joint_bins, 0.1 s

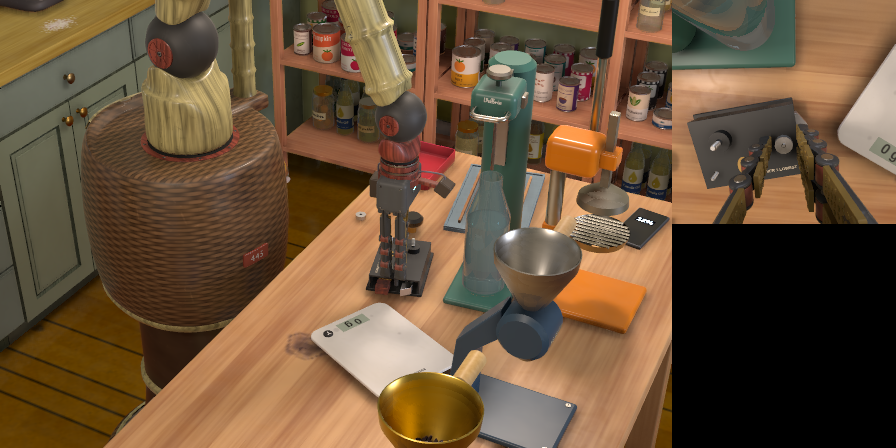R joints -12 9 42 105 -1 24 169, 468 92 57, 0 0 -100, 39 -92 1, 29. Torso joints 262. Camera 1482 -1096 1116, -59 61 -53, 72 70 -1

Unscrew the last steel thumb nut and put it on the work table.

128 128 128 128 128 128 129 22 128
